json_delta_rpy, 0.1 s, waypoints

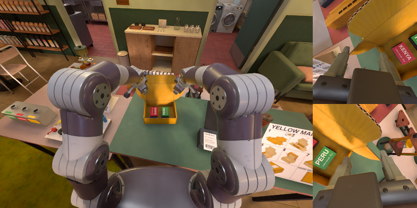R 565 -142 206, 57 0 -82, 62 -65 44, 66. L 561 92 209, 58 0 -82, -62 -65 -44, 66. Base. Head 0 49. Camera 16 0 679, 66 0 -75, 0 -100 0

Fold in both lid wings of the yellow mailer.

{"right": {"position": {"x": 32.6, "y": -1.1, "z": -11.0}, "rotation": {"roll": -0.1, "pitch": 0.3, "yaw": -0.1}}, "left": {"position": {"x": 33.6, "y": 0.9, "z": -12.0}, "rotation": {"roll": 0.0, "pitch": 0.1, "yaw": 0.0}}, "base": {"forward": 0.2, "left": -0.6, "turn_left": 0.0}, "head": {"pan": -0.4, "tilt": 0.0}}
